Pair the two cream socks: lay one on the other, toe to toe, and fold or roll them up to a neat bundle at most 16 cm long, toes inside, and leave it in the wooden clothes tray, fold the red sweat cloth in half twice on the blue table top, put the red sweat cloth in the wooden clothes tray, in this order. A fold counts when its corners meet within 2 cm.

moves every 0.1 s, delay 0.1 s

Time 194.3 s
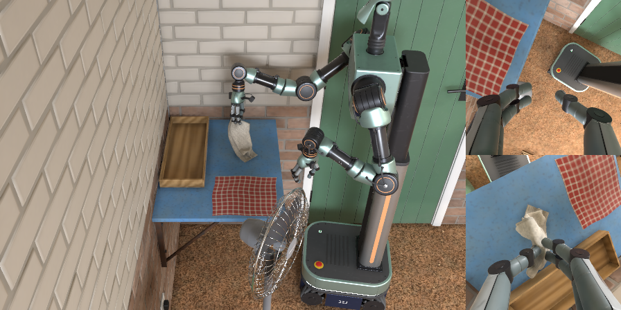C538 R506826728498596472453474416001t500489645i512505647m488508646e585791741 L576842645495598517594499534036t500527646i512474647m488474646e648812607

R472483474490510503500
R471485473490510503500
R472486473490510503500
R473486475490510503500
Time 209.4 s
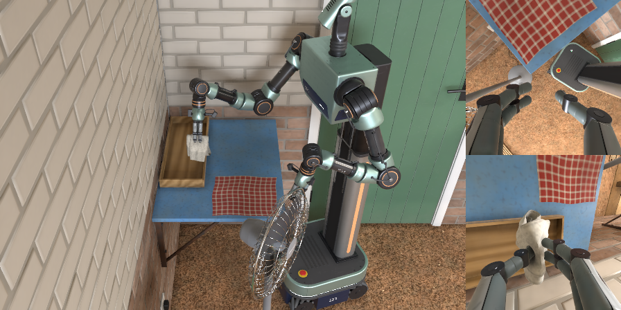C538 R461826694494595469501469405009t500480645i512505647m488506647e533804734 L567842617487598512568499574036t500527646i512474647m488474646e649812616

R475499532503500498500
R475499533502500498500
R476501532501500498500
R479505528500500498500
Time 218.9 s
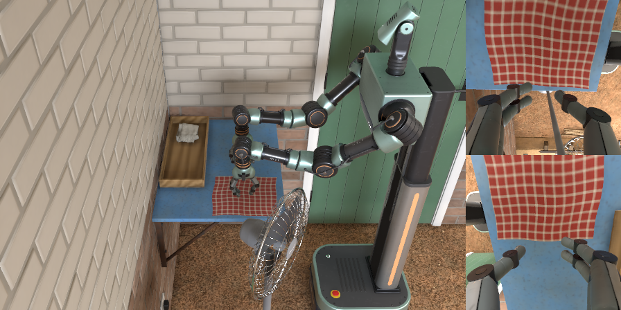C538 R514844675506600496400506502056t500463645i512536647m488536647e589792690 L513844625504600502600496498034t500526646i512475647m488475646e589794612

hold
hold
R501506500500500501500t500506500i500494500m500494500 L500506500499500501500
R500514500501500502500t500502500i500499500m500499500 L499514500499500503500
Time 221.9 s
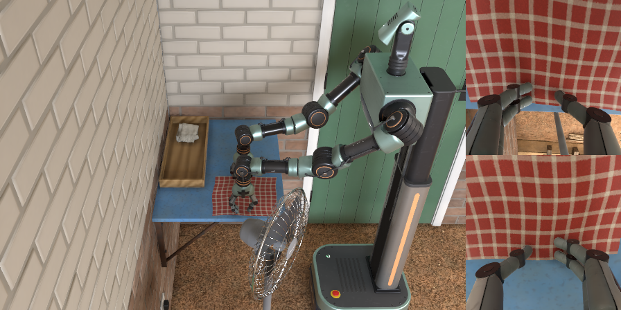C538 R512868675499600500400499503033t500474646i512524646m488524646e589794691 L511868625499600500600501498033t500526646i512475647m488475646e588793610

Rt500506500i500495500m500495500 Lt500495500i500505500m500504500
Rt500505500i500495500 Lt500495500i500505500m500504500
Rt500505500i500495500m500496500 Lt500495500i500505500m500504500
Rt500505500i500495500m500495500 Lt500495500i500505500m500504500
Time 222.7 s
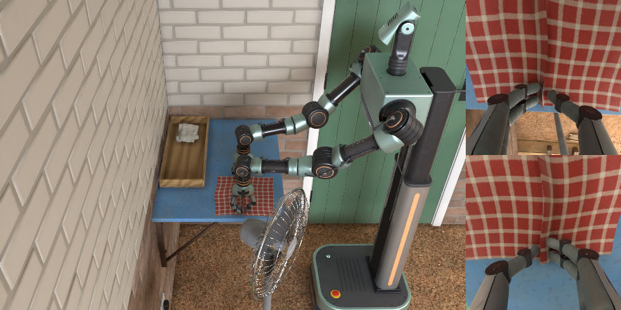C538 R512868675499600500400499503011t500486645i512513647m488515646e590794691 L511868625499600500600501498012t500514645i512487647m488485646e588793610

Rt500505500i500495500m500496500 L502502499t500496500i500505500m500504500
Rt500505500i500495500m500496500 Lt500496500i500505500m500504500
Rt500504500i500495500m500496500 Lt500496500i500505500m500504500
Rt500505500i500495500m500496500 Lt500495500i500505500m500504500
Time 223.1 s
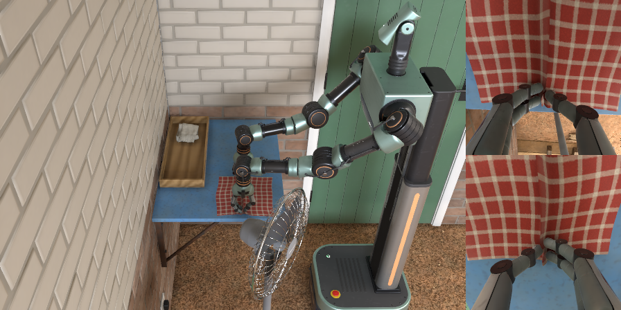C538 R512868675499600500400499503000t500492645i512508647m488510646e590794691 L511868625499600500600501498003t500511645i512491647m488489646e588793610

Rt500505500i500494500m500495500 Lt500495500i500506500m500504501
Rt500501500i500494500m500495500 Lt500495500i500506500m500504501
Rt500500499i500498499m500494499 Lt500500499i500502499m500505500
Rm500493499 Lm500507499
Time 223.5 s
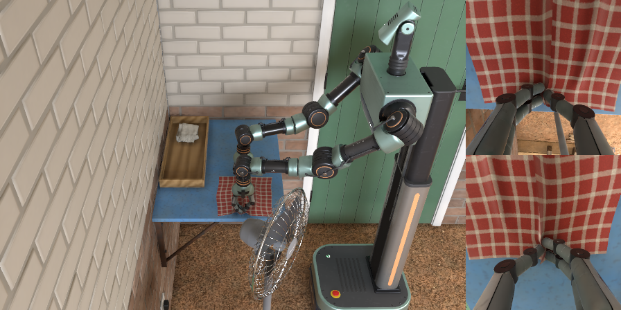C538 R512867675499600500400499503000t500493647i512506648m488508648e590794691 L511867625499600500600501498000t500509647i512494648m488492647e588793610

Rm500493499 Lt500495498i500505498m500504498
Rt500506498i500494498m500496498 Lt500490496i500508497m500505497
Rt500511496i500491497m500494497 Lt500486495i500511496m500507496
Rt500514493i500489495m500492495 Lt500485494i500512495m500509496
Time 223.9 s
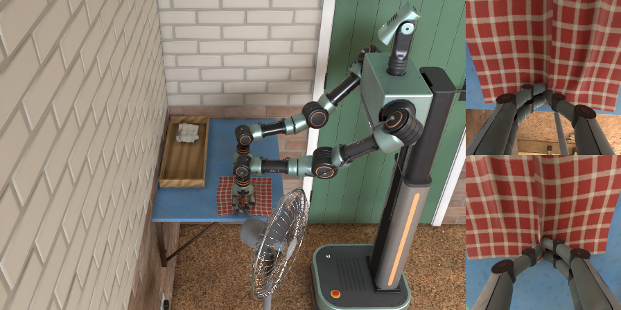C538 R512868675499600500400499503000t500491646i512505647m488505647e590794691 L511868625499600500600501498000t500509646i512495647m488495647e588793610

Rt500513494i500489495 Lt500486494
L502503499
hold
hold
R502498501500500499500 L503499499
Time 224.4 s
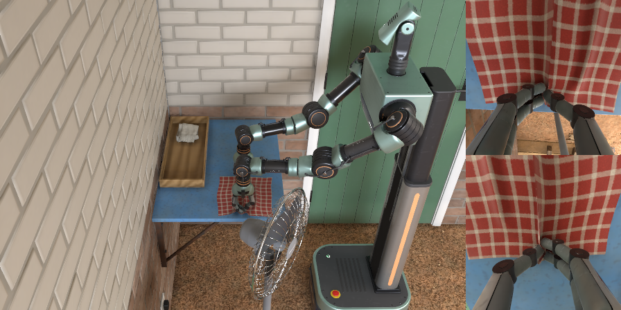C538 R512868675499600500400499503000t500493646i512504647m488506647e590794691 L511868625499600500600501498000t500508646i512495647m488494647e588793610

R502493501 L502494499
R500483501 L501484499
R498475501499500500500 L500475500500500501500
R495470502498500502500 L496470501501500503500
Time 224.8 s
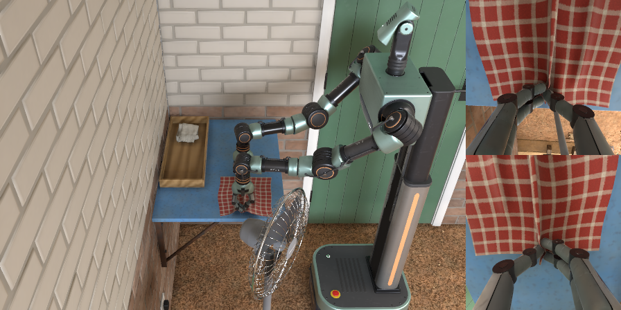C538 R512863675500600499400500503000t500493646i512504647m488506647e590794690 L511864625499600500600501498000t500508646i512496647m488494647e589794610

R491468503498499505500 L491469502502500506500
R486467504498499507500 L486468502503500508500
R483468504498500508500 L484468503504500508500
R481468505498500510500 L482467503504500509500
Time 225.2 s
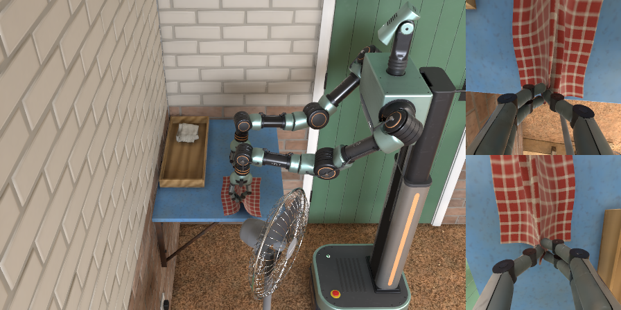C538 R507850676492600496400493502000t500493646i512504647m488506647e591795691 L506851626490599504600510499000t500508646i512496647m488494647e591795611

R481470504498499510500 L482469502503500510500
R480473503499500511500 L481473502501500511500
R477475502499500512500 L478476502500500512500
R476478501500500512500 L476479501499499512500
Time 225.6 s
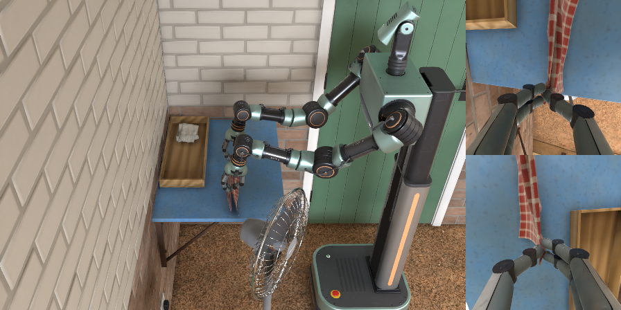C538 R497838678477597494403477502000t500493646i512504647m488506647e589794691 L497838627476597507597525499000t500507646i512496647m488494647e590794612

R475480501501500512500 L475481500499499512500
R480487500501501511500 L480487500499500510500
R486493500500501508500 L487493500500500508500
R496501501499500505500 L496500499501500504500
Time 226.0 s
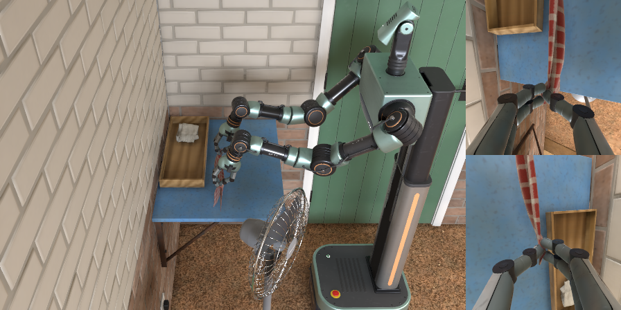C538 R487831678462592495408462503000t500493646i512504647m488506646e587792691 L487832627461592506592539499000t500507646i512496647m488494647e588792612

R504507501498499502500 L504507499502500501500
R511512501498499499500 L510512499503501498500
R514513500497499497500 L514514499503501497500
R519513500495499496500 L519513499504501496500
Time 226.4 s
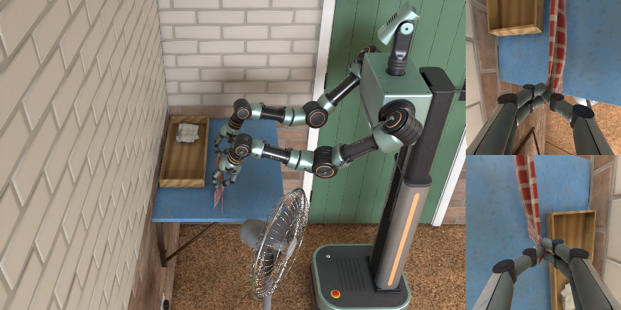C538 R489835678461592492408461503000t500493646i512504647m488506646e590794692 L488835627461592509592539500000t500507646i512496647m488494647e589794611

R524512501494499496500 L524511499506501494500
R528511501493498496500 L528510499507502493500
R530510500492498495500 L530510499507502493500
R530511501492498495500 L530512499507502493500
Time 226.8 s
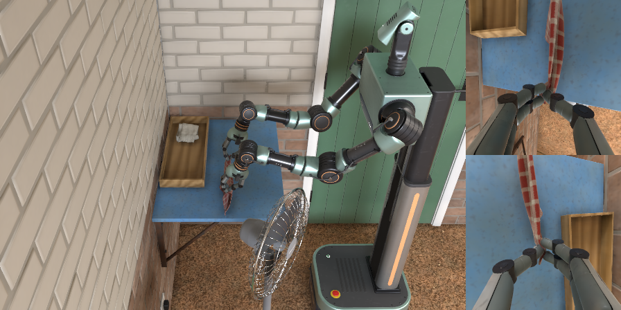C538 R499840678467593482406467504000t500493646i512504647m488506646e596800694 L498841627469593518595532501000t500507646i512496647m488494647e594799610

R530512501493499495500 L529512499507502494500
R529513500493499496500 L529513498507502496500
R529515500494498497500 L529515498507501498500
R529517500494498497500 L530517499507501500500
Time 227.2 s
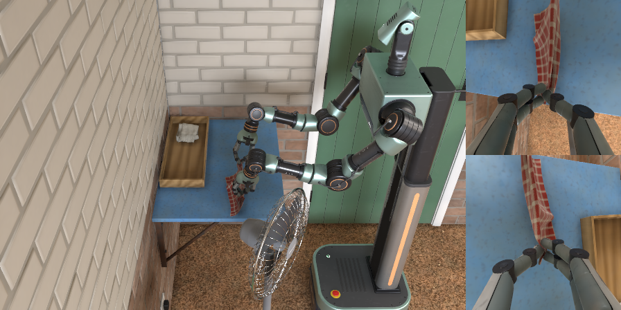C538 R511846678473592472404473505000t500493646i512504647m488506646e604807697 L510846627476593528597525502000t500507646i512496647m488494647e602806606

R529517500495499497500 L530518499507501501500
R528517500495499498500 L529517498506501500500
R527517500496499498500 L527517499506501499500
R526516501497499498500 L525516499504501496500
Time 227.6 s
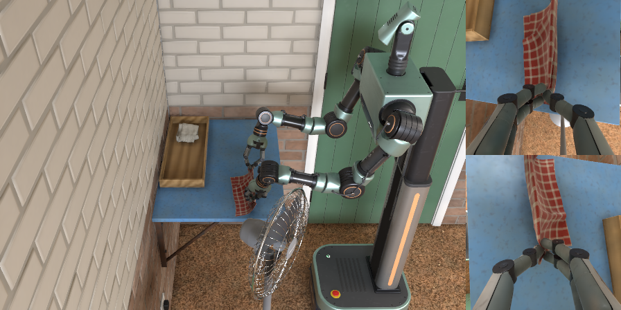C538 R523854678477591465403477505000t500493646i512504647m488506646e614813699 L523854627476590537597525503000t500507646i512496647m488494647e614813603

R523514500 L523515499501501494500
R521514500499500499500 L521514500499502492500
R521514500 L520513500498502491500
R520513500499500500500 L519512500498502491500
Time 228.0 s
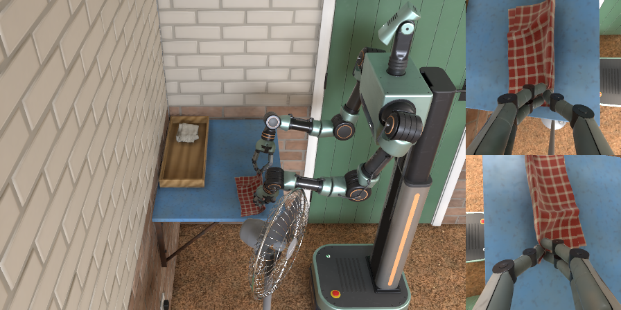C538 R533860678479590463402479506000t500493646i512504647m488506646e623816700 L532861627485591539599516501000t500507646i512496647m488494647e620815602

R519511500 L518512500499501491500
R514508500 L514509499499501493500
R509505500 L509505499499501496500
R505502500
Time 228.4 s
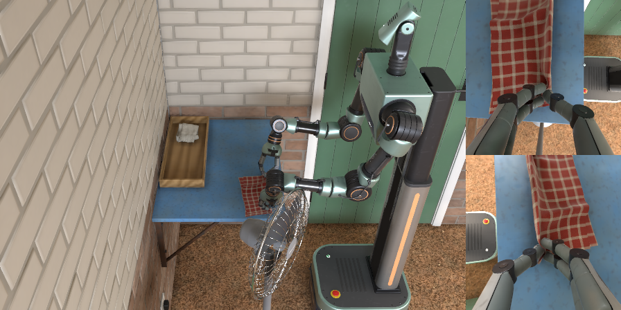C538 R539865678478590462402479506000t500493646i512504647m488506646e631818700 L539865626496593537600504499000t500507646i512496647m488494647e621816602

R502500500 L502500500
hold
hold
R501498500499500500500 Li500510496
R501498500498499499500t500505497i500497498m500498498 L501498500t500495496i500503497m500503497
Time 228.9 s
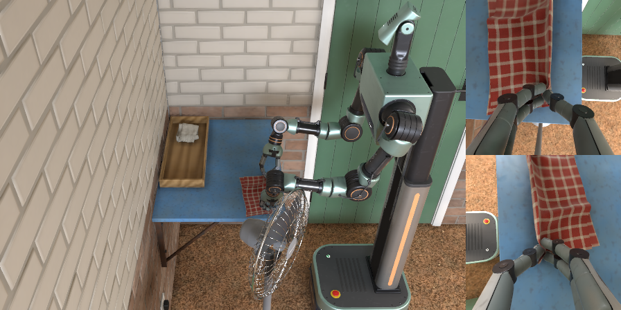C538 R540865677479590462402479506000t500493646i512504647m488506646e632818700 L539866627497593537600504499000t500507646i512496647m488494647e621816603

R501497501t500491499i500511499m500510500 L500497500500500499500t500509499i500489499m500491499
R501496501498500500500t500482500i500519500m500518500 L500496500t500518500i500481500m500482500
R501495500497500500500t500480501i500521500m500519501 L501495499501500499500t500520501i500479500m500481500
R501495500497500499500t500487500i500514500m500513500 L501494500t500513500i500486500m500487500
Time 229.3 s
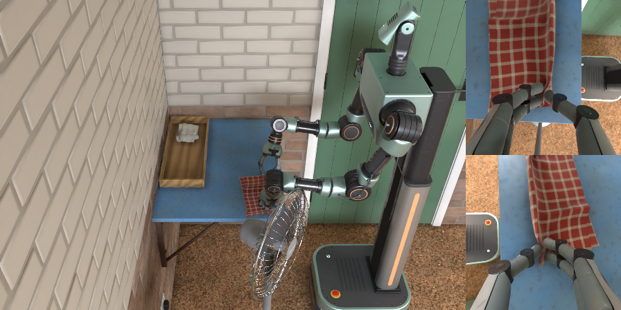C538 R540865678479589460402480506009t500486645i512512646m488513646e631818701 L539865627498593537600503499009t500514645i512488646m488487646e620815603

R501494500497499499500t500495500i500506500m500506500 L501494500502500500500t500505500i500494500
R501492500497499499500 L500492500502501499500m500499500
R499486500 L499486499
R495480500499499498500 L495479500499500498500
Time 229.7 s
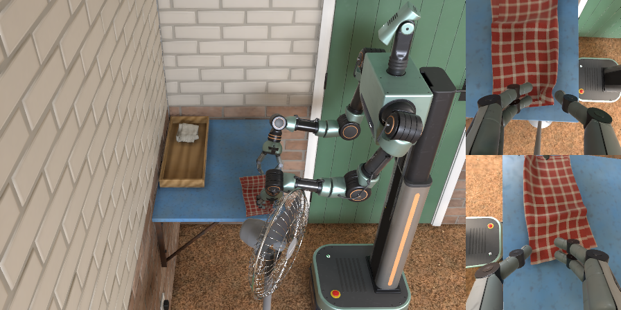C538 R540862678481588456402482506035t500473646i512525647m488525647e630818703 L539863626499592539600502499035t500527645i512475647m488475646e620815602

R483477498504499494500 L484476500494500497500
R472479497510499489500 L473478500488501495500
R464484496515498487500 L466484499485501495500
R463489496517498487500 L464489499483501496500
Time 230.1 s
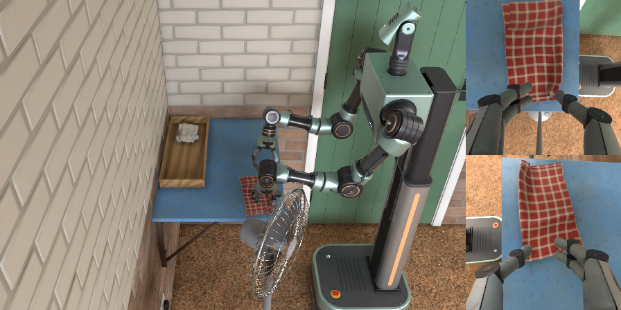C538 R534854677489591460401490504035t500473646i512525647m488525647e618815701 L533854626503595531600497498034t500527645i512475647m488475646e610811604

R467491495518499488500 L468492499483501497500
R474491495518499491500 L475491500484501499500
R484494497514499495500 L484494500487501500500
R494496499508499499500 L493496500
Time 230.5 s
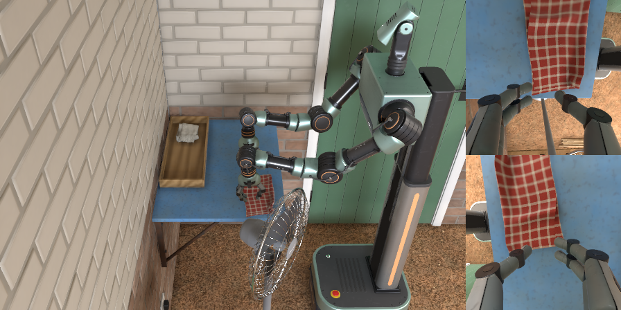C538 R519851676507599485400507501035t500473646i512525647m488525647e595799693 L519851625509599508600491498034t500527645i512475647m488475646e593798610

L499498500498500501500
hold
hold
hold
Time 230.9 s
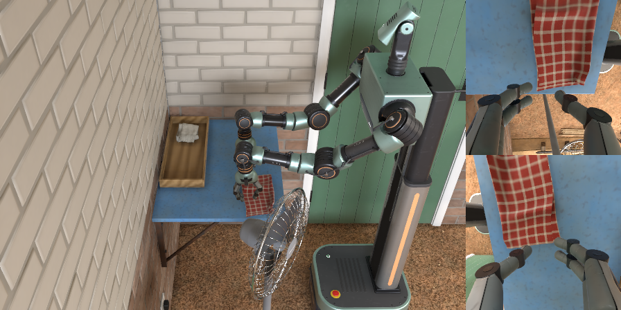C538 R517850676508599492400508501035t500473646i512525647m488525647e592796691 L517850625509600501600492498034t500527645i512475647m488475646e591795612

R500500500t500505500i500495500m500495500 L507496499503500500500
R499501500500499500500 L514492497506500501500
R499502499501497501500t500505500i500495500m500495500 L523488494511499503500
R499503499501496502500t500505500i500495500m500495500 L530484493515499505500
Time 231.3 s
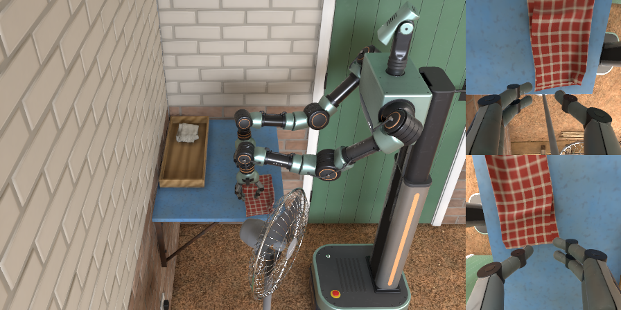C538 R517851676508599492400508500029t500477646i512522647m488522647e591796691 L519849625508600506600492498034t500527645i512475647m488475646e594798611

R498503499501496502500t500505500i500495500m500495500 L536482491516499507500
R497503499501496502500t500505500i500495500m500495500 L538481491516499508500
R497504499501496502500t500505500i500495500m500495500 L540480492515499509500
R497505499501496502500t500505500i500495500m500495500 L541480492512499510500
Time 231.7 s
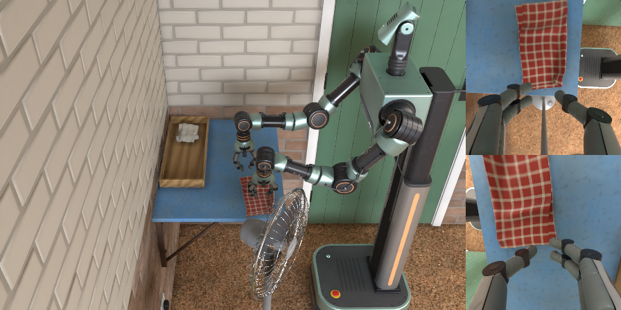C538 R515852675506600494400506494017t500482646i512517647m488517647e591795691 L533842622497596527600503499034t500527645i512475647m488475646e610811605

R497505500501496502500t500505500i500495500m500495500 L543479492509499510500
R497505500501495502500t500502499i500498499m500499499 L544479492506499509500
R497505500502495502500t500505498i500496499m500496499 L544482492504499507500
R497505499502496502500t500502500i500498500m500499500 L543487492502499504500
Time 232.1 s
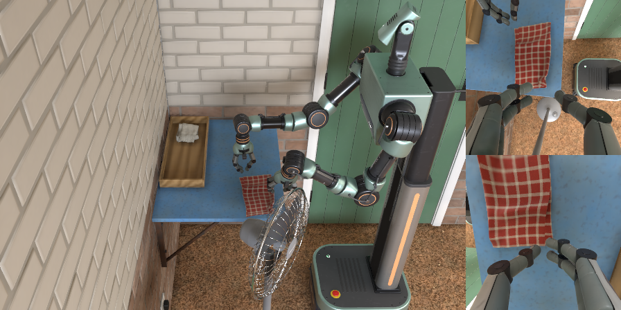C538 R513855675504600496401504488007t500488645i512511647m488512646e590794691 L550833618483590540598518502034t500527645i512475647m488475646e630818597

R498506499t500505499i500496499m500496499 L542494491501500501500
R499506500500498501500t500507497i500494498m500494498 L539502491500501498500
R500506501500499501500t500498501i500501501m500500501 L538509490499501495500
R501506500 L538514489497501494500
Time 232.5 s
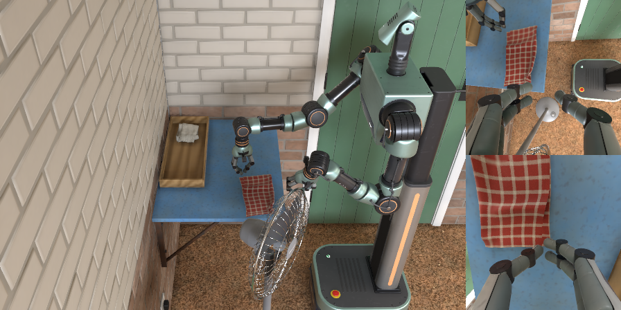C538 R512858675503600498401502484000t500493644i512507646m488508645e589793691 L567830614480589541598521503034t500527645i512475647m488475646e647820589

R502507500501500501500i500503501 L538516489496501494500
R502507500501500502500t500498501 L539516489495501494500
R502506500 L536514490493501495500
R501505501501500501500 L533513491492500497500
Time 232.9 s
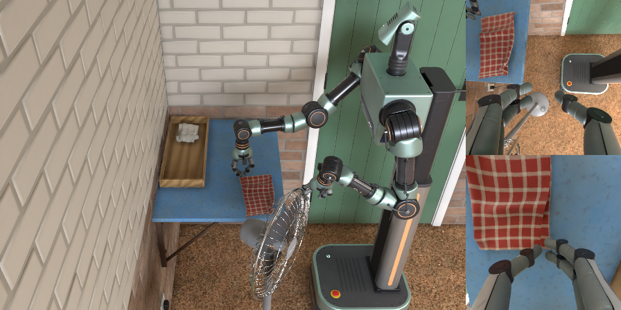C538 R512861675501600499401501484004t500489646i512509646m488510647e589793690 L583837610488592536599513501034t500527645i512475647m488475646e662818581

R500503501501500502500 L525510495492500499500
R501502501 L517507497494500500500
hold
L503500499
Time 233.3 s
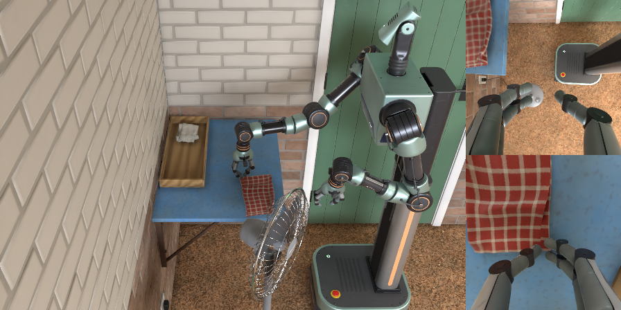C538 R512863675499600500401499484004t500489646i512509646m488510647e590794690 L594842607490596527599511500034t500527645i512475647m488475646e674815589

hold
hold
hold
hold
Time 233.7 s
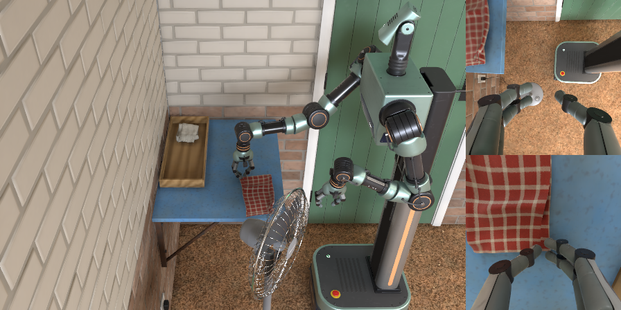C538 R512863675499600500401499484004t500489646i512509646m488510647e590794690 L594842606490596526599511499034t500527645i512475647m488475646e674815589

hold
hold
L501500501
hold
L501499501
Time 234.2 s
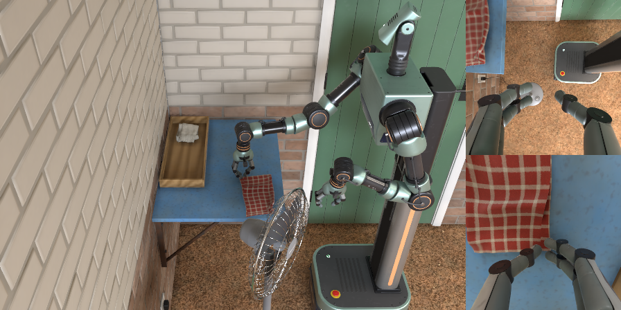C538 R512863675499600500401499484004t500489646i512509646m488510647e590794690 L594842606490596526599511499034t500527645i512475647m488475646e674815590

hold
hold
R501502500
R501506500
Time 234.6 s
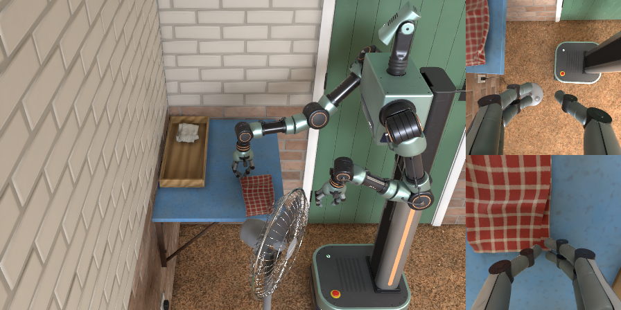C538 R512863675499600500401499484004t500489646i512509646m488510647e590794690 L594842606490596526599511500034t500527645i512475647m488475646e674815590

R501509501
R501510501500500501500
R501507501
R501504501
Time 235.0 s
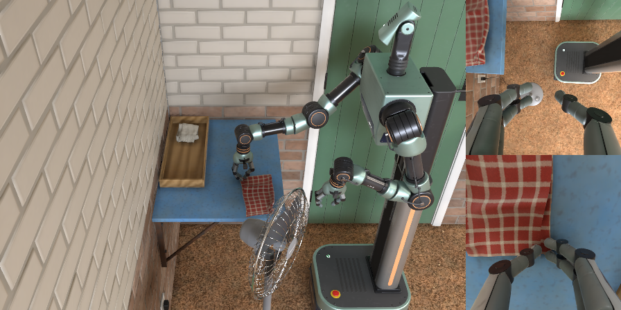C538 R512867675499600500401499484004t500489646i512509646m488510647e590794691 L594842606490596526599511500034t500527645i512475647m488475646e674815590

hold
R501502500
hold
hold
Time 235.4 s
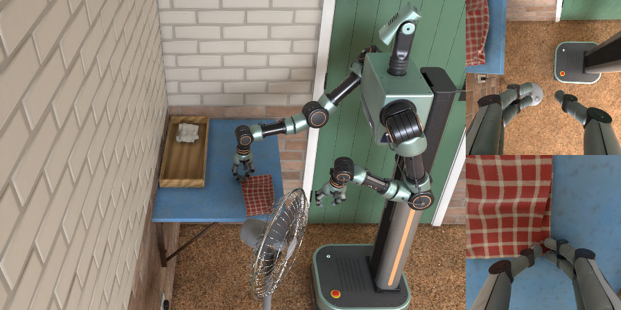C538 R512868675499600500401499484003t500489645i512509646m488510647e589793691 L595842606490596526599511500034t500527645i512475647m488475646e674815590

Rt500504500i500496500m500495499
Rm500494500
Rt500504500i500496500
R501502501t500504500i500495500m500495500
Ri500495500m500494499
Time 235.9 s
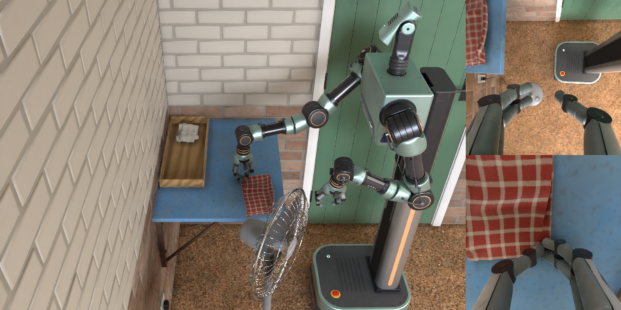C538 R512868675499600500401499484000t500493645i512506646m488506647e589793691 L595842606490596526599511500034t500527645i512475647m488475646e674815590

Rt500504500i500495500
hold
Rt500503499i500497499
Rt500506497i500494497m500494497
